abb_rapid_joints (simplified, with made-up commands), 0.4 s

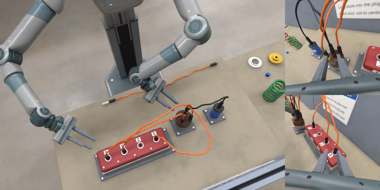R joints 42 64 -54 87 -71 37 -52, 700 -390 236, 56 58 -60, 74 -67 4, 31. L joints 82 2 -117 91 -133 103 130, 657 58 206, 57 54 -63, 59 -80 -15, 31. Torso joints 889. Base. Camera 1050 -188 1260, -43 10 -90, 35 93 -7
T_ROB_R: MoveAbsJ [42.4,63.7,-54.5,87.3,-71.2,36.6,-52.2], v10, fine, tool0;
T_ROB_R: g_MoveTo 31.2;
T_ROB_L: MoveAbsJ [81.7,1.8,-117.0,91.0,-133.2,102.9,130.3], v10, fine, tool0;
T_ROB_L: g_MoveTo 31.2;
Set_torso [888.6];
Set_base [0.0,0.0,0.0];

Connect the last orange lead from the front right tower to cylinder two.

T_ROB_R: MoveAbsJ [59.3,70.1,-60.5,107.7,-91.8,57.3,-25.7], v300, fine, tool0;
T_ROB_L: MoveAbsJ [87.9,14.7,-122.0,110.2,-127.8,96.7,110.7], v300, fine, tool0;
Set_base [0.0,0.2,0.0];
